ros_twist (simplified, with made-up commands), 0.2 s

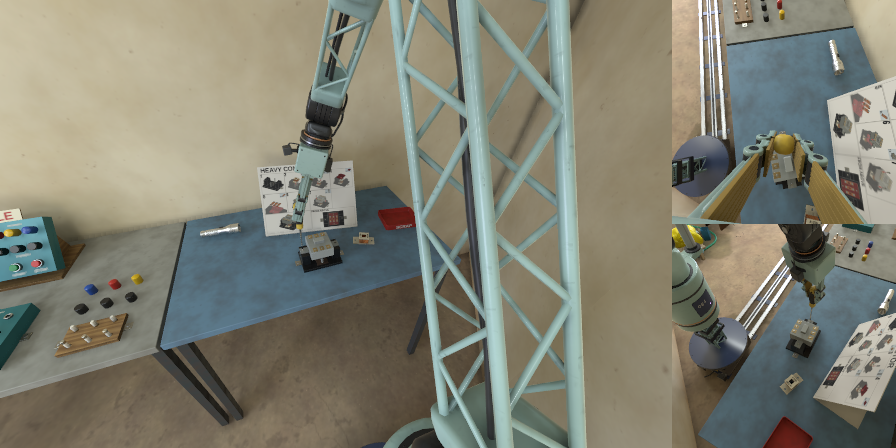R 743 63 248, 7 27 -96, 94 -33 -3, 31. Base. Head -20 38. Camera 61 180 725, 74 -27 -61, -34 -94 0

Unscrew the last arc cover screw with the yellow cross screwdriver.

twist: {linear: {x: 0.002, y: 0.004, z: -0.001}, angular: {x: 0.00, y: 0.01, z: -1.48}}
gripper: {position: 0.000}
cmd_vel: {linear: {x: 0.000, y: 0.000}, angular: {z: 0.00}}
head: {pan: 0.00, tilt: 0.00}
